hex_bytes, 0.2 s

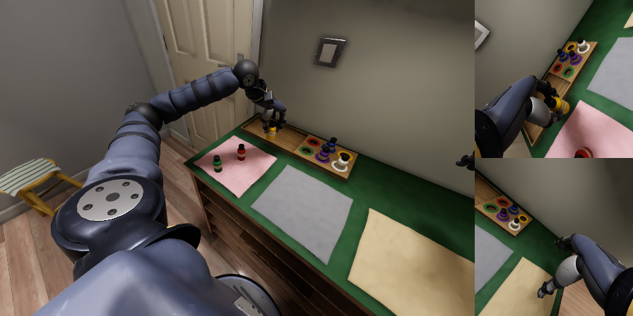R 427 233 167, 0 100 0, 60 0 80, 96, tips 15 -12 123, 21 106 124, 4 106 125, -13 107 122, -28 104 102. L 126 344 488, 0 100 0, -93 0 -37, 25, tips 15 -27 124, 23 -68 125, 6 -66 125, -10 -40 58, -21 -40 52. Base. Camera 489, 0 72 70, 100 0 0

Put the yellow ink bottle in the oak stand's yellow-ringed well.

8008008008008008000008008008008008008008008008008008008008008008008F95FD7B680080374CE4A8008008008008008008008008008008008007FC7F67F4800800800
